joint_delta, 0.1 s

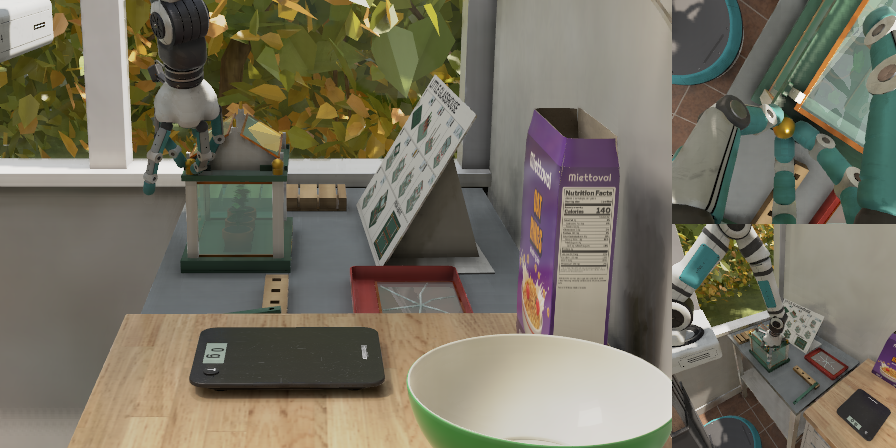R joints 10 35 127 42 30 -35, 441 19 184, -3 34 -94, 97 -22 -12, 13, tips 0 -15 146, 90 -29 145, 9 11 146, -8 12 145, -89 -29 145. Torso joints 912. Base. Camera 809 -1714 594, -7 96 -28, 100 8 1

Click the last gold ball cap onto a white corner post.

R501504498502500497499t500499500i500499500m500501500r500501500l500500501
